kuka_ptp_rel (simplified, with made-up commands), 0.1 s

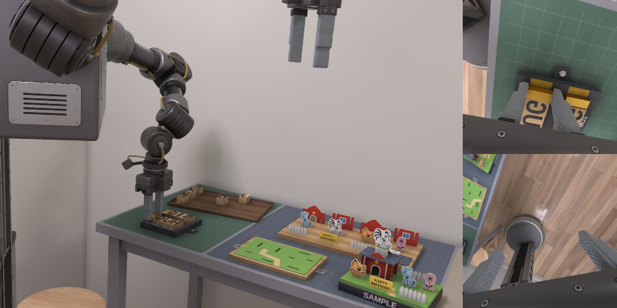R joints -30 143 53 109 -80 44 151, 449 -317 519, 0 0 -100, 0 -100 0, 110. L joints 68 49 -122 131 -60 -42 -55, 265 307 35, 0 0 -100, 65 76 1, 35. Torso joints 881. Base. Camera 174 -1099 548, 20 95 -23, 98 -19 7

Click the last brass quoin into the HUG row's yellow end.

R: PTP_REL {A1 -0.10, A2 0.14, A3 -0.01, A4 -0.15, A5 0.02, A6 0.01, A7 -0.03}
L: PTP_REL {A1 -0.52, A2 0.08, A3 0.13, A4 -0.65, A5 0.60, A6 -0.04, A7 -0.91}
L: GRIP(24.6)
